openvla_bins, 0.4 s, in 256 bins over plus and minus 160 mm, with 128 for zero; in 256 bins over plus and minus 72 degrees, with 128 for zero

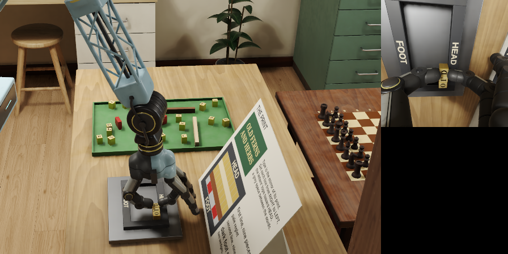R -87 198 1505, 4 83 55, 99 -11 9, 10, tips 0 -19 158, 30 95 176, 0 15 160, -30 96 176. Camera 1030, 3 -84 -55

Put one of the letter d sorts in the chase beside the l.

128 128 128 128 128 128 30 128 124 129 128 133 126 128 134 129 128 132 125
